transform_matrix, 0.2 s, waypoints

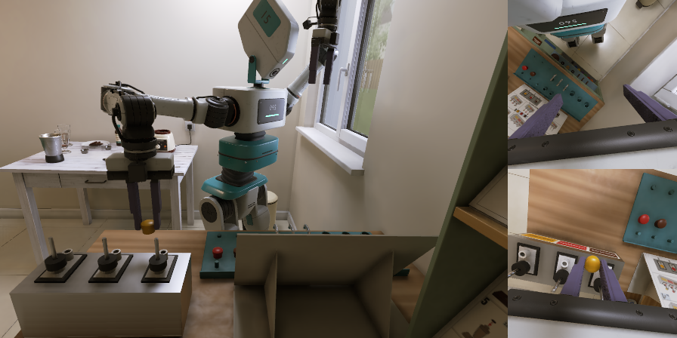R 220 -637 207, 1 1 -100, 71 70 1, 30. L 320 40 546, 0 0 -100, 0 100 0, 128. Base. Camera 720 -933 539, -54 78 -33, 81 59 5
right matrix: -0.704 0.710 0.005 0.220 0.710 0.704 0.007 -0.637 0.001 0.009 -1.000 0.207; gripper: 0.030
left matrix: -1.000 -0.001 -0.001 0.320 -0.001 1.000 -0.001 0.040 0.001 -0.001 -1.000 0.546; gripper: 0.128
base: 0.000 0.000 0.000

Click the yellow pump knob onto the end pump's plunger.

right matrix: -0.678 0.735 0.000 0.200 0.735 0.678 0.001 -0.682 0.000 0.001 -1.000 0.228; gripper: 0.000
left matrix: -1.000 -0.001 -0.001 0.320 -0.001 1.000 0.000 0.040 0.001 0.000 -1.000 0.546
base: 0.000 0.000 -0.001
